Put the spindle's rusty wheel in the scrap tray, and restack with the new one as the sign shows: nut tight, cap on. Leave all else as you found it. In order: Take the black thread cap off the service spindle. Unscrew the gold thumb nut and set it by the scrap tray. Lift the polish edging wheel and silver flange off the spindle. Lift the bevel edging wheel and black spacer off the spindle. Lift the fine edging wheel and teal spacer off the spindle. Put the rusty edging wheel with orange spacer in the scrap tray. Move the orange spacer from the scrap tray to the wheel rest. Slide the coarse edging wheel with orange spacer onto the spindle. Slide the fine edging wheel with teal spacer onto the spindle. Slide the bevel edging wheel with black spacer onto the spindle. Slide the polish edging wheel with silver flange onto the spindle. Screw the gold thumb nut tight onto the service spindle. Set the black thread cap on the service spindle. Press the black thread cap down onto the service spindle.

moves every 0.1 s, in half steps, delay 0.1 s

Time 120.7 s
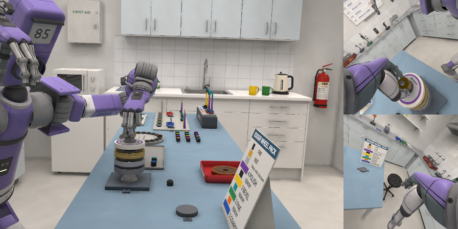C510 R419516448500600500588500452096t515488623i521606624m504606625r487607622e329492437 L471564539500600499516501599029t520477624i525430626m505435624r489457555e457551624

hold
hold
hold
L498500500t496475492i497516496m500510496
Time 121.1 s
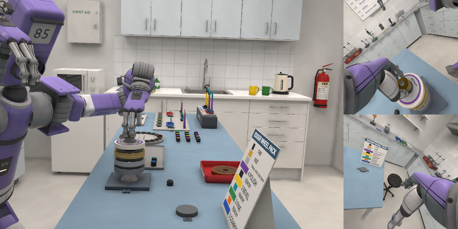C510 R418516448500600500588500452096t515488623i521606624m504606625r487607622e329492437 L471564539500600499511501599030t517477624i525430626m505434625r489457555e456551625

Lt500498500i500502500m500501500
Lt500501500i500499500m500499500
L498498500t500501500i500499500m500498500
L498484500t499501500i500498500m500498500
L504470500t499502500i500498500m500498500
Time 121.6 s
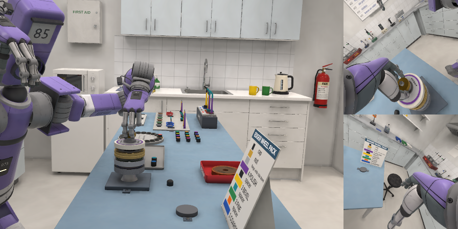C510 R418516448500600500588500452096t515488623i521606624m504606625r487607622e329492437 L471562539500600499511501599035t518479625i526428626m505431626r489457555e457551624

L528476499t499506499i499494499m501493499r500501503
L556498497t498510500i499490499m501488500r501502506
L576530495500498500500t498507500i499493499r501503507
L586554494i499496500r500501506
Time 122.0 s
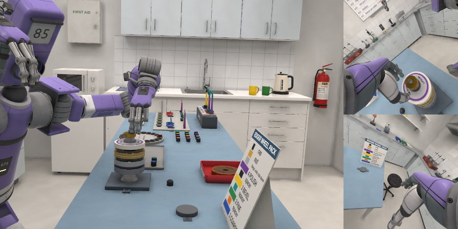C510 R418516448500600500588500452096t515488623i521606624m504606625r487607622e329492437 L481562538500600499511501599053t516488624i525419625m506421625r490460561e461553619

L584570494500498498500i499500500r500500505
L580580494500496498500
L572586495
L558586497
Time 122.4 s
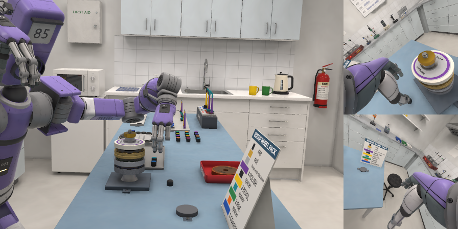C510 R418516448500600500588500452096t515488623i521606624m504606625r487607622e329492437 L498578537500600499509501600055t515488624i524419625m506419625r490460566e463559616

L542580497502498498500
L526570499t500499500e496516500
L514550500500498498500e495508505
L506536499e497502504
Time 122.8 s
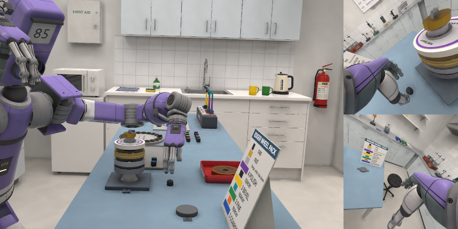C510 R418516448500600500588500452096t515488623i521606624m504606625r487607622e329492437 L504593537500600499508501600054t515488624i524419625m506419625r490460566e463563615

L502518500500498500500e498502502
hold
hold
hold
L498510502t500495500i500505500m501505500
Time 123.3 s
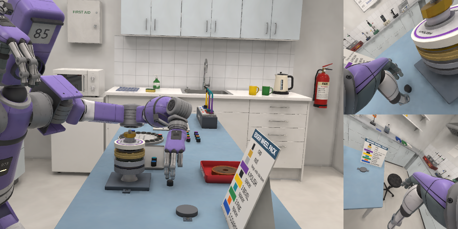C510 R418516448500600500588500452096t515488623i521606624m504606625r487607622e329492437 L504595537500600499508500600054t515488624i524419625m506419625r490460566e463563615

L498520502500498500500
L498528502t500495500i500505500m500505500
L500530500t500495500
L500524500t501482497i499509499m499509498r500500498
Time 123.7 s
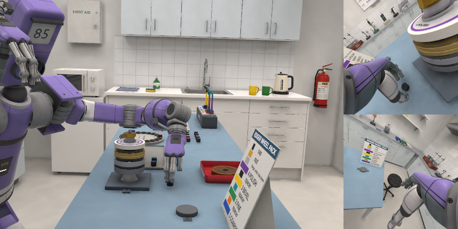C510 R418516448500600500588500452096t515488623i521606624m504606625r487607622e329492437 L504601537500600500507500600041t516481624i524424625m506425625r490460566e462565616

L500518500t500497500i500502500m500502500r500501500
L500510500t499504500i500499500m500499500r500500501
hold
hold
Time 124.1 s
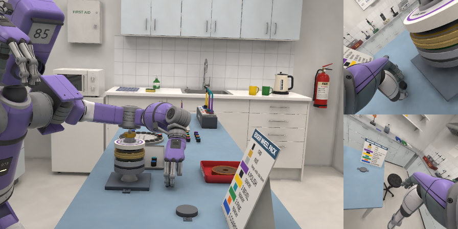C510 R418516448500600500588500452096t515488623i521606624m504606625r487607622e329492437 L504603537500600499507500600039t515480624i524426625m506426625r490460566e462565616

Lm500499500
Lt500497500i500503500m500503500
Lt500491500i500508500m500508500
Lt500488500i500512500m500512500
Lt500489500i500512500m500512500
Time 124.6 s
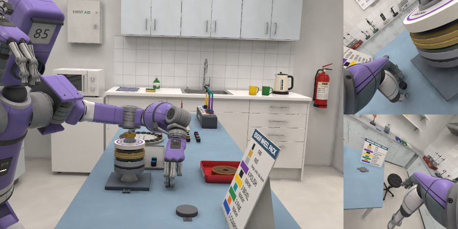C510 R418516448500600500588500452096t515488623i521606624m504606625r487607622e329492437 L504603537500600500507500600031t515476624i524430625m506430625r490460566e462565616

Lt501500500i500501500m500501500
Lt501496499i500503499m500502499r500500499
Lt501491497i499504498m500504498r500500497
Lt501487497i499507498m500507498
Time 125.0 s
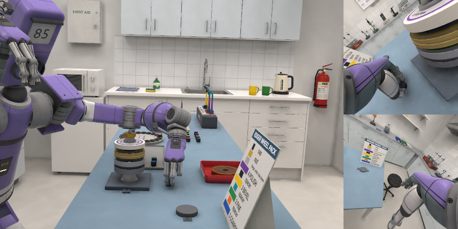C510 R418516448500600500588500452096t515488623i521606624m504606625r487607622e329492437 L504602537500600500507500600018t516470624i524437625m506437625r490460566e462565616

L500496500r500500497
L500484500r500500497
L498466500i499506498
L494446499r500500497
